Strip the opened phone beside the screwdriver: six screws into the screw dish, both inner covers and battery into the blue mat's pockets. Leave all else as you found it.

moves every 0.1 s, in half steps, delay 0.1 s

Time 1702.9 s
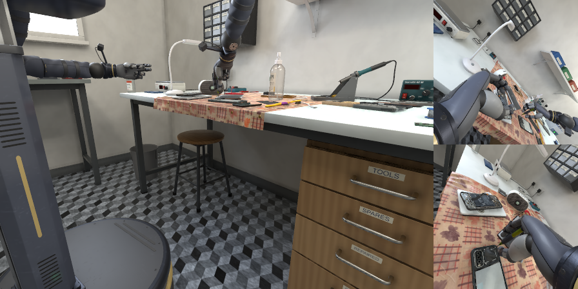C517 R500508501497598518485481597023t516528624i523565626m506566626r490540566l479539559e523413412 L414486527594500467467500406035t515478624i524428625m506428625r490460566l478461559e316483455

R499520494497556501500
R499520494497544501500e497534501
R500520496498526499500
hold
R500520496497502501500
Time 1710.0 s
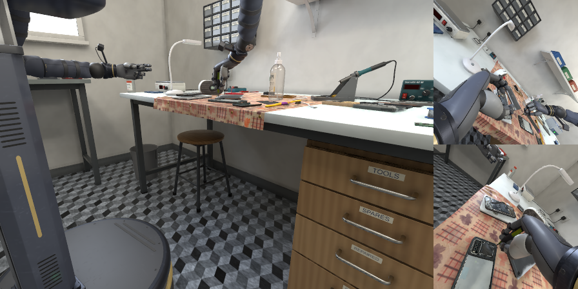C517 R501508501488598514436482574001t515538623i525557625m506551623r490543556l478542551e520417417 L414486527594500467467500406035t515478624i524428625m506428625r490460566l478461559e316483455

R500520496497488501500
hold
hold
Rt502515495i497490497m500497498
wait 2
Rt502514495
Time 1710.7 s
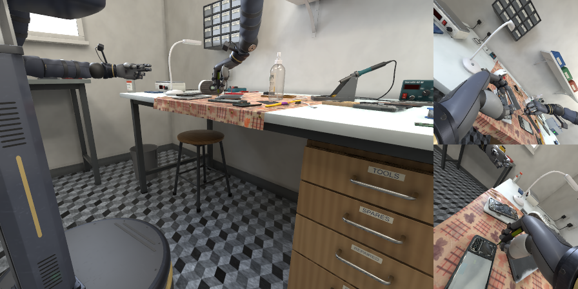C517 R501508501486598513430481569001t515538623i524557626m506551623r490543556l478542551e520419418 L414486527594500467467500406035t515478624i524428625m506428625r490460566l478461559e316483455

Rt501507497i499495498m500498499
Rt500500499i500499500m500499500
Rt500498500i500502500m500502500
Rt500498500i500503500m500503500
Rt500497500i500504499m500505500
Rt500492500i500508499m500511501r500499502l500499501
Rt500493501i499506500m500513502r500496503l500500503
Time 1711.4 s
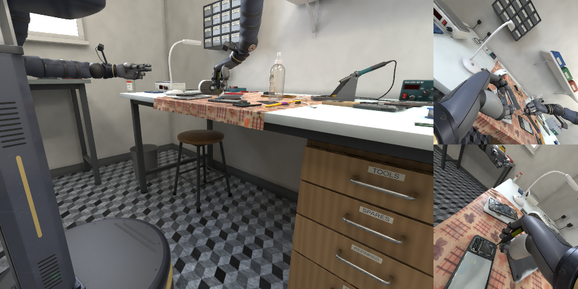C517 R501508501486598513430481569007t514535623i525560626m506554623r490543556l478542551e520419418 L414486527594500467467500406035t515478624i524428625m506428625r490460566l478461559e316483455

Rm501513502r500499505l500499504
Rt501498501m500505501r500499503
Rm500500501r500501505l501497504
R499522497498510499500i500499500m500498500r500499505l501498503
R498520496498528499500l501499503
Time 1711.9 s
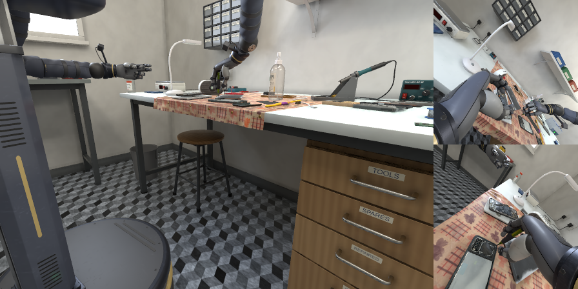C517 R501508501486598513430481569024t515528624i524566626m506567625r490541561l478540556e520419418 L414486527594500467467500406035t515478624i524428625m506428625r490460566l478461559e316483455

R497520493498548499500r500500502
R497522493498568499500r500500501l500500502
R494522494499580502500r500500501l500500501
R494520494499582502500
R496520495497582501500
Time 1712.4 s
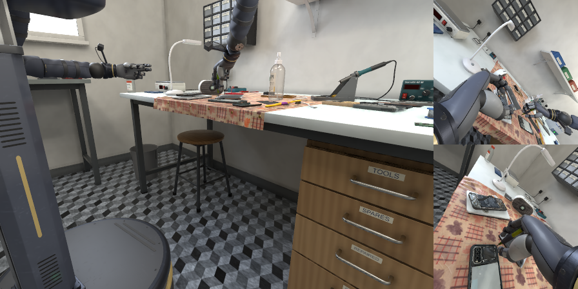C517 R500508501494598518472481594023t515528625i524566626m506566625r490540566l479539560e523414412 L414486527594500467467500406035t515478624i524428625m506428625r490460566l478461559e316483455

R498520496498582499500e494536510
R495520497497582501500e488550518
R496520495497584501500e478546538
R497522498497584501500e467542555
R496522500497582501500
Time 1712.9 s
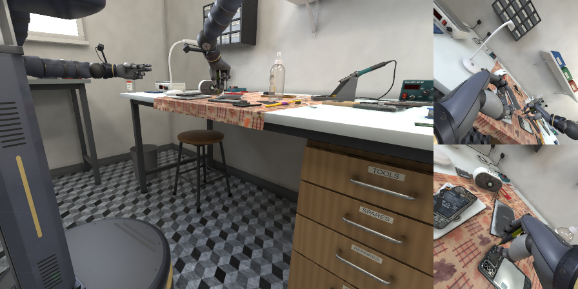C517 R500508501508598518547481586023t515528625i524565626m506566625r490540566l479539560e521420416 L414486527594500467467500406035t515478624i524428625m506428625r490460566l478461559e316483455

R496520500496582500500
R498520499494584501500e444546564
R498522499497576501500e444540557
R497522501497560501500e453534543
R497520498497538501500
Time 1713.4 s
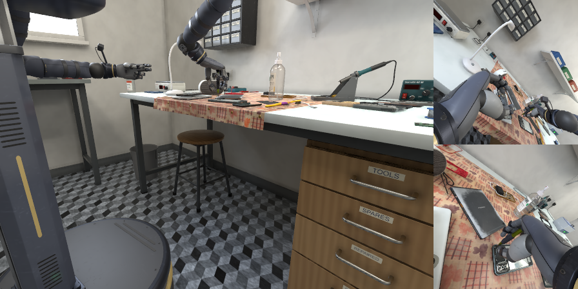C517 R500508502517598508594481530023t515528625i524565626m506566625r490540566l479539560e509430431 L414486527594500467467500406035t515478624i524428625m506428625r490460566l478461559e316483455

R499520497497518501500
hold
hold
hold
hold
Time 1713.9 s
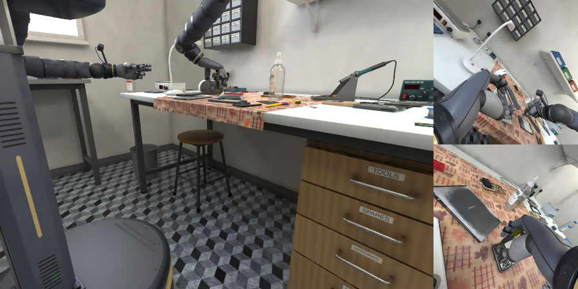C517 R499508502519598504597481513023t515528625i524565626m506566625r490540566l479539560e505432435 L414486527594500467467500406035t515478624i524428625m506428625r490460566l478461559e316483455

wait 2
Rt500506500i500494500m500495500
hold
Ri500493500m500495500
Rt500505500i500494500m500495500
Rt500505500m500495500
Rt500501500i500497499m500500499
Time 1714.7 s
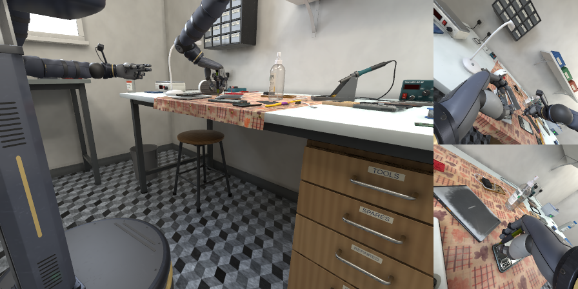C517 R499508502519598504597481513010t515534625i524558626m506560625r490540566l479539560e505432435 L414486527594500467467500406035t515478624i524428625m506428625r490460566l478461559e316483455

Rt500507497i499495497m500498498r500500499l500500499
Rt501513494i498492496m500496497r500500497l501500497
R500520496498496503500t502517493i497490496m499493497
R500520496498492503500t502517494r500500497l501501497
R502520497497486501500t502516494r500500497l501500497
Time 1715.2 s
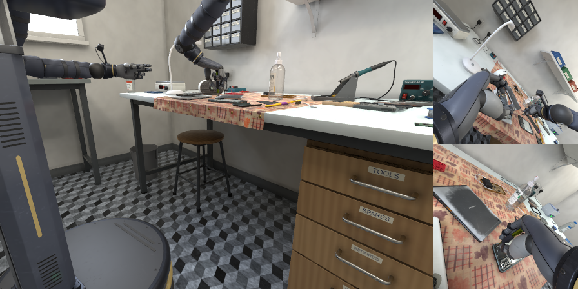C517 R499508502518598504597481514004t515538623i524557625m506557623r490540564l479539557e505432435 L414486527594500467467500406035t515478624i524428625m506428625r490460566l478461559e316483455

R502520497497482501500t502516494i498489496m500495498l500500498
R503520495497478501500r500500497l500500498
R503520495499472502500r500500497l500500498
R503520495498468503500
R503520495496464502500r500501498l500501498e521486478
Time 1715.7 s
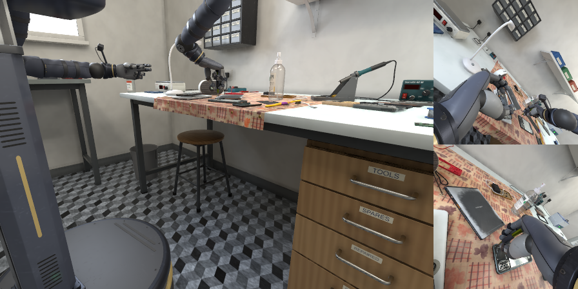C517 R499508502518598508593481532003t515538623i524556625m506555623r490540559l479539554e509430431 L414486527594500467467500406035t515478624i524428625m506428625r490460566l478461559e316483455

R503520495497462501500
R503520495499460502500
R504520493499458502500r499501499l500501499
R504520493497456501500e522488469
R503520495497456501500e521488468
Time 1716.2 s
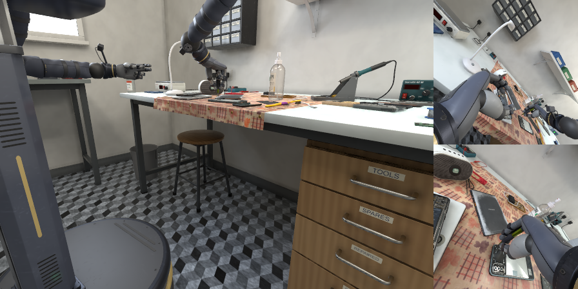C517 R499508501514598513576481562003t515538623i524556625m506555623r490541557l479541552e516425423 L414486527594500467467500406035t515478624i524428625m506428625r490460566l478461559e316483455

R503520495497456501500t502517494m500495498r500501499l500501500e518486471
R503520495497456501500
R505520496497458501500
R505520496498458503500
R505520496499456502500
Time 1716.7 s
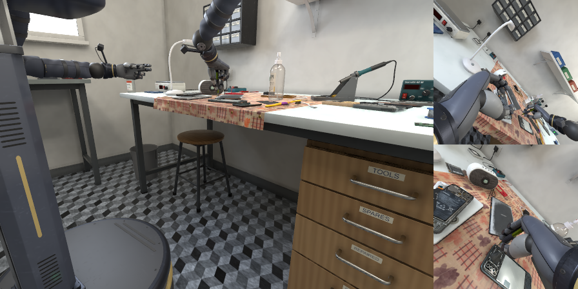C517 R499508501508598517544481588003t514538624i524556625m506555623r490542556l478542551e521420415 L414486527594500467467500406035t515478624i524428625m506428625r490460566l478461559e316483455

R505520496497456501500
R505520496497458501500e504488493
R504520498499458502500
R504520498497458501500
R504520498497456501500
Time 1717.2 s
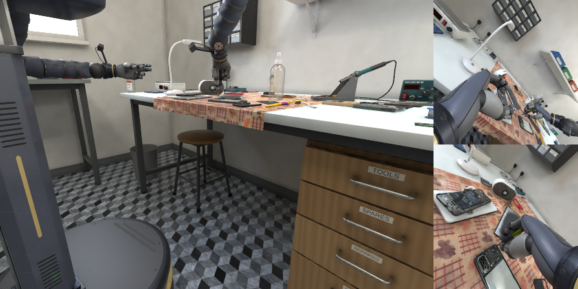C517 R500508501501598519507481598002t514538624i524556625m506555624r490542556l478542551e523415411 L414486527594500467467500406035t515478624i524428625m506428625r490460566l478461559e316483456

R504520498499456502500
R504520498499456502500
R503520499497456501500
R503520499497458501500
R503520499497460501500
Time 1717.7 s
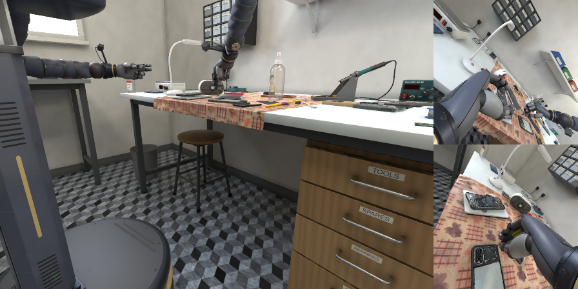C517 R500508501493598517467481593002t514538624i524556625m506555623r490542556l478542551e523414412 L414486527594500467467500406035t515478624i524428625m506428625r490460566l478461559e316483456

R503520499498462499500
R501520498498466499500
R500520500500470500500
R500520500499474502500e492532509
R501520498497480501500e493530507
